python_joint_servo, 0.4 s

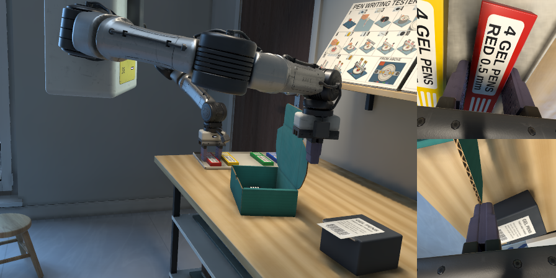R joints 82 39 -92 89 84 -83 -45, 576 -215 183, 0 0 -100, 100 10 0, 0. L joints 46 73 -86 119 59 -64 -20, 335 371 17, 0 0 -100, -95 -30 1, 44. Torso joints 362. Base. Camera 336 -1218 422, -1 98 -21, 100 2 6
right.servo_j([1.433, 0.681, -1.597, 1.558, 1.465, -1.456, -0.781])
right.gripper.move(0.000)
left.servo_j([0.807, 1.275, -1.497, 2.079, 1.027, -1.125, -0.345])
left.gripper.move(0.044)
torso.move(0.362)
base.move(0.000, 0.000, 0.000)

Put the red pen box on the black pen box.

right.servo_j([1.433, 0.680, -1.597, 1.557, 1.465, -1.456, -0.781])
left.servo_j([0.853, 1.310, -1.461, 2.153, 1.079, -1.197, -0.340])
left.gripper.move(0.039)
